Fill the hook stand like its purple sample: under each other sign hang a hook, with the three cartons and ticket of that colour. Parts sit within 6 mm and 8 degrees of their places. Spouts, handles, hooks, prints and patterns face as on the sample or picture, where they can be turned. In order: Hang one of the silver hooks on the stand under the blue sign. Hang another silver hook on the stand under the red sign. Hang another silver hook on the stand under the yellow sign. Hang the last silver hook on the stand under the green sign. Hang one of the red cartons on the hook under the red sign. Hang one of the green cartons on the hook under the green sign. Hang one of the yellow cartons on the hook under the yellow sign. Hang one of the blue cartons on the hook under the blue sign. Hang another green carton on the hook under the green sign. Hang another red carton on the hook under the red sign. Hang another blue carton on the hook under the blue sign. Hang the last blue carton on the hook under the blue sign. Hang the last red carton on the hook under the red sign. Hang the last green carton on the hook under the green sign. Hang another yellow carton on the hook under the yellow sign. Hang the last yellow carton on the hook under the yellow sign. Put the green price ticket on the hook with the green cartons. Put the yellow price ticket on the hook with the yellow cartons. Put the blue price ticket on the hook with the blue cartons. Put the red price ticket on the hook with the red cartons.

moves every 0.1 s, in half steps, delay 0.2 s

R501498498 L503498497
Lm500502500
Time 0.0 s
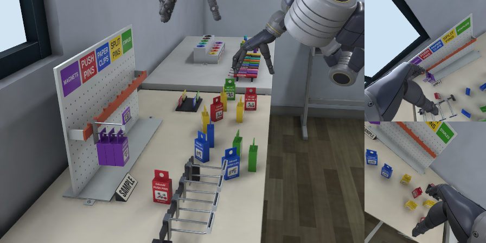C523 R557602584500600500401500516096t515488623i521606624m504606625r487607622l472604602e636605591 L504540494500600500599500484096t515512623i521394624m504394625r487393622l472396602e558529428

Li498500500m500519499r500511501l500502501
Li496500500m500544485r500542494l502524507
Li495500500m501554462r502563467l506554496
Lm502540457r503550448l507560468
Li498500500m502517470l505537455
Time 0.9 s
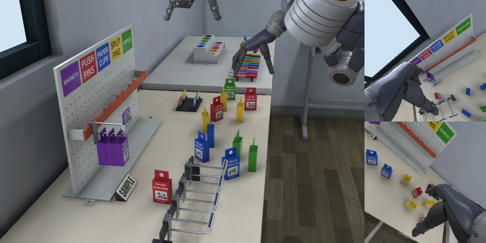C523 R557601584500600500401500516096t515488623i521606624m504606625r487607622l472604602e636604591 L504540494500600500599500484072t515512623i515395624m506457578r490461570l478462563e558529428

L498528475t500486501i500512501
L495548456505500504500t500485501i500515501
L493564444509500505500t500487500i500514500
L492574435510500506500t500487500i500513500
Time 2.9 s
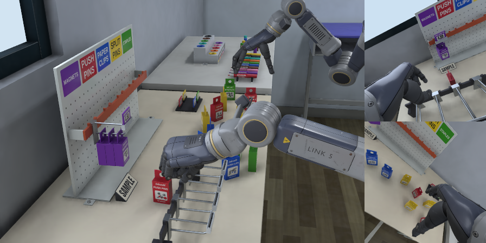C523 R557601584500600500401500516096t515488623i521606624m504606625r487607622l472604602e636605591 L494617438476592532595529488012t515472624i515434625m506457574r490460566l478461560e600595385

hold
L503500500
hold
hold
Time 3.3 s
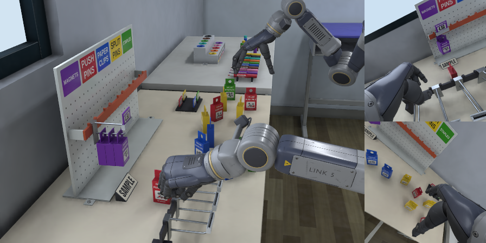C523 R557601584500600500401500516096t515488623i521606624m504606625r487607622l472604602e636605591 L493622437476592532595529488012t515473624i515434625m506457574r490460566l478461560e601597386

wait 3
L503496500
hold
L503498500
hold
L502504501
L499522507
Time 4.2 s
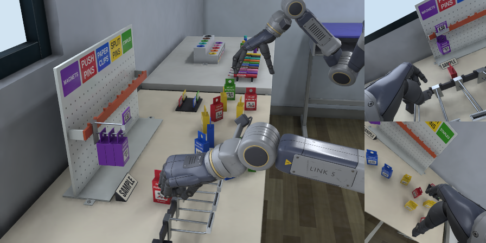C523 R557601584500600500401500516096t515488623i521606624m504606625r487607622l472604602e636605591 L493622437476592532595529488013t515473624i515434625m506457574r490460566l478461560e601597386

L497538513t500495500i500504500
L498540514
L501532511i500504500
L502518507t500496500i500504500
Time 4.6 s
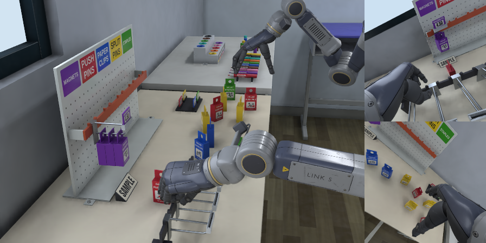C523 R557601584500600500401500516096t515488623i521606624m504606625r487607622l472604602e636605591 L493629439476592532595529488008t515470624i515437625m506457574r490460566l478461560e601600388

Li500504500
Lt500496500i500504500
Lt500496500
Lt500498499i500503499
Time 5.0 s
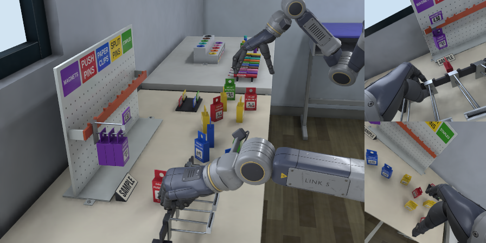C523 R557601584500600500401500516096t515488623i521606624m504606625r487607622l472604602e636605591 L493631440476592532595529488002t515466624i516440626m506457574r490460566l478461560e602601389

Lt501492497i502509497m500500498r500500498l501500498
L501496498t501486495i502514495m500500497r500500497
L503482500t501486495i502515494m500500497r500500497l501500497
L504466501t501486495m500500497r500500497e493486489
L506448500m500500497r500500497l501500497e490478484
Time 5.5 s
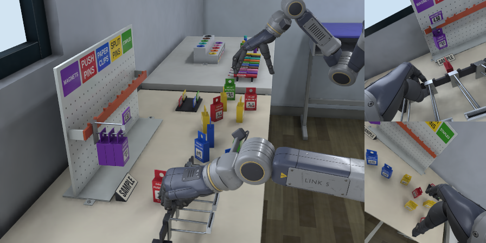C523 R557601584500600500401500516096t515488623i521606624m504606625r487607622l472604602e636605591 L493630440476592532595529488000t515464624i516442625m506456572r490460563l479461557e601601389

L507434498m500500497r500500497e487476484
L507422498t502485495m500500497r500500497l500500498e486472483
L506422500i502513495m500500497r500500497l500500498e483468483
L500434500
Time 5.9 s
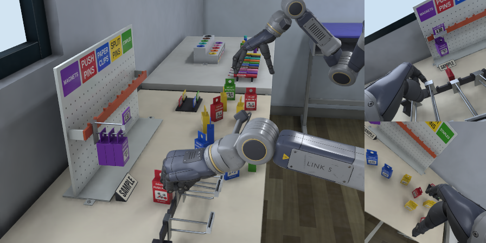C523 R557601584500600500401500516096t515488623i521606624m504606625r487607622l472604602e636605591 L494617440476591532595529488000t515465624i516443625m507456568r491460560l479461554e599596385

L496450502m500500497r499499498l500499498
L496474502
L499490502
Lm500499498r500498499l500499499
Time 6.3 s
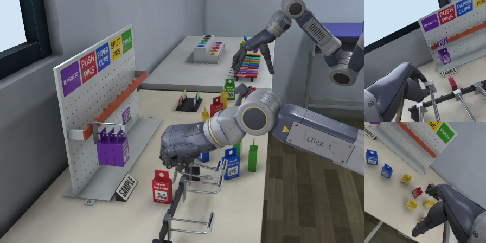C523 R557601584500600500401500516096t515488623i521606624m504606625r487607622l472604602e636605591 L493606440476592532595529488000t515465624i516443624m507456565r490460557l479460552e596591384

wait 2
L503500500
hold
L503500497
L503500497
hold
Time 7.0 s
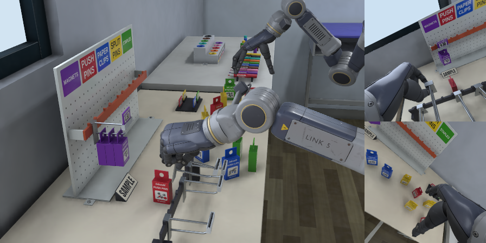C523 R557601584500600500401500516096t515488623i521606624m504606625r487607622l472604602e636605591 L493606440476592532595529488001t515465624i516443624m507455563r490458556l478459551e596591384

hold
B500499500
B502493499
B504482498
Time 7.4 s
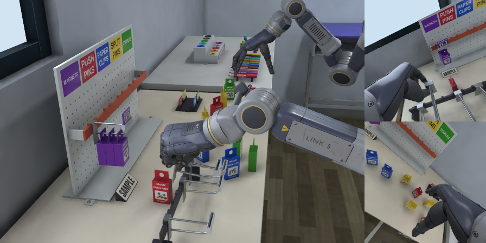C523 R557601584500600500401500516096t515488623i521606624m504606625r487607622l472604602e636605591 L493606440476592532595529488001t515465624i516443624m507455563r490458556l478459551e596591384

Lt503484495i502512496r500499499l500499500 B507470497
B510459495
B512451494
B513444493
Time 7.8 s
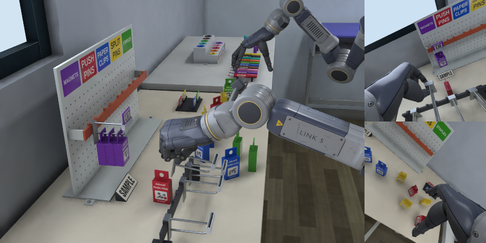C523 R557601596500600500401500517096t515488623i521606624m504606625r487607622l472604602e637605604 L492606453476591533595529487001t515464624i516442625m507455563r490457556l478458551e594591396

B514439493
B515437493
B514438493
B513441493
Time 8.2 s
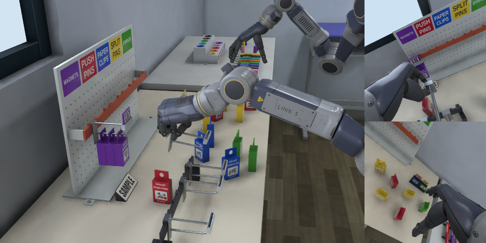C523 R557601625500600500402500519096t515488623i521606624m504606625r487607622l472604602e637605631 L489606483477592533594529485001t515464624i516442625m507455563r490457556l478458551e590591424

B513445494
B512452495
B509461495
B506472496
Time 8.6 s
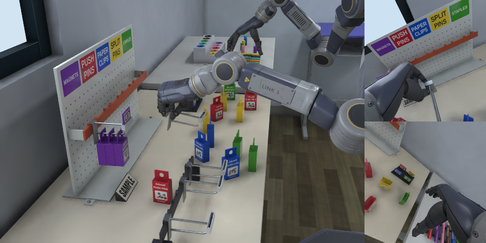C523 R559602653500600500402500521096t515488623i521606624m504606625r487607622l472604602e638605656 L488606512477592533594529483001t515464624i516442625m507455563r490457556l478458551e588591450

B504483498
hold
hold
hold
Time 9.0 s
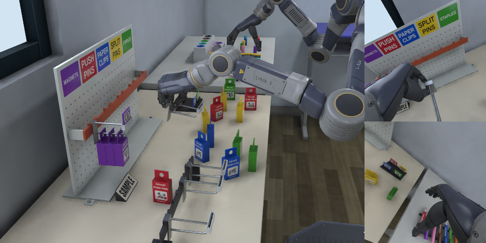C523 R559602662500600499402500521096t515488623i521606624m504606625r487607622l472604602e639605665 L487606522478592533594529482001t515464624i516442625m507455563r490457556l478458551e587591459

hold
hold
hold
hold
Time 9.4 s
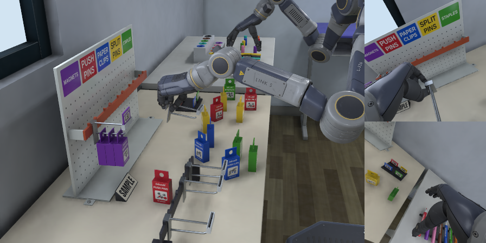C523 R559601661500600500402500521096t515488623i521606624m504606625r487607622l472604602e639605664 L487606521478591534594529483001t515464624i516442625m507455563r490457556l478458551e587591459

hold
hold
L485492503
L464486509498498499500
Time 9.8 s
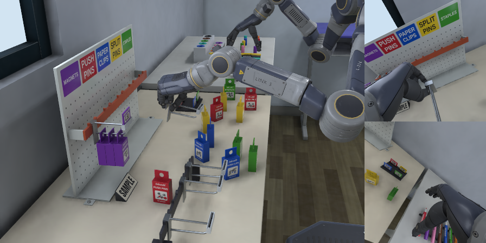C523 R559601661500600500402500521096t515488623i521606624m504606625r487607622l472604602e639605664 L487606521478592534594529483001t515464624i516442625m507455563r490457556l478458551e587591459

L447480513496496499500
L436476514496496499500
L429466513496496499500e434450531
L426460513496494499500e433442535
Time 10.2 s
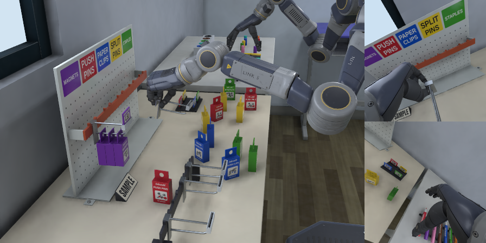C523 R559601661500600500402500521096t515488623i521606624m504606625r487607622l472604602e639605664 L476603523478592531595528484001t515464624i516442625m507455563r490457556l478458551e577585463

L433456511494494500500t504485495
L443460509494494500500
L452476507
L464492506497498500500
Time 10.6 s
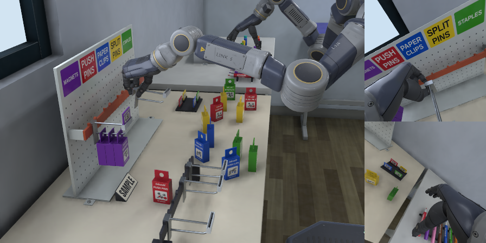C523 R559601661500600500402500521096t515488623i521606624m504606625r487607622l472604602e639605664 L461595525478594527596526486001t516465624i516442625m507455563r490457556l478458551e564574471

L480500502
L494498500
hold
hold
